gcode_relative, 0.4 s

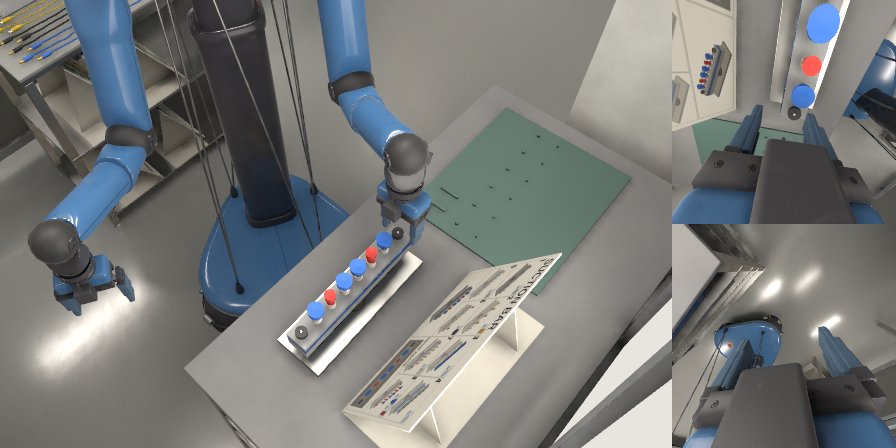R 445 -378 144, 0 0 -100, 0 -100 0, 94. L 472 231 163, 5 0 -100, -85 -53 -4, 59. Base. Camera 1078 -38 1207, -53 12 -84, 27 96 -4

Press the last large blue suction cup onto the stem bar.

T2 G91 G1 X7.6 Y87.0 Z2.9 A0.5 B0.0 C0.0 S59.5
